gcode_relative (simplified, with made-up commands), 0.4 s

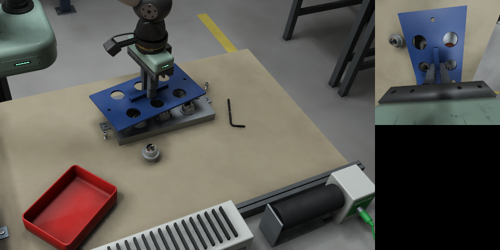R 456 350 80, 0 0 -100, -98 -20 0, 12. Camera 1154 51 751, -60 36 -71, 42 90 9

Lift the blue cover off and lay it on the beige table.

G91 G1 X-7.9 Y-78.3 Z1.0 A-0.4 B-0.2 C30.4 S0.3
